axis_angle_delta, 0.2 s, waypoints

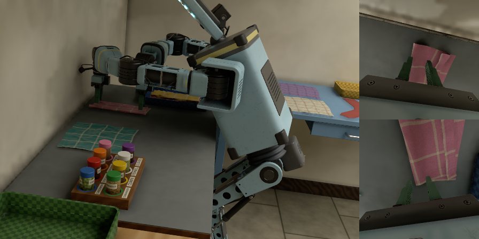R 444 27 42, -1 0 -100, 22 -97 0, 32. L 646 59 43, 2 1 -100, 20 -98 -1, 32. Base. Camera -239 1830 720, 25 -90 -35, -95 -30 11

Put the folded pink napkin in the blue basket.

right position: 0.0 0.0 -1.0
left position: 0.0 0.5 -1.0; rotation: -0.45 0.89 0.00 0.5; gripper: 2.9
